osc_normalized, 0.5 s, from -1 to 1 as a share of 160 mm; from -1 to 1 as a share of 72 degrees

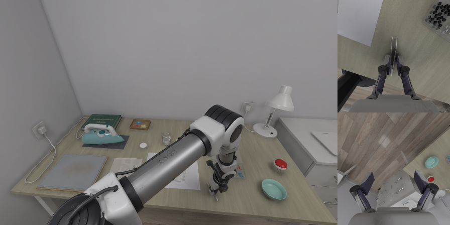R 681 -249 377, 0 0 -100, 0 100 0, 96. L 578 270 17, 5 13 -99, 92 -39 0, 16. Camera 115 69 791, 53 65 -54, 77 -64 0

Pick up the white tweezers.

[-0.004, 0.005, 0.003, 0.000, 0.000, 0.000, -1.00, -0.004, 0.003, 0.003, 0.000, 0.000, 0.000, 0.86]
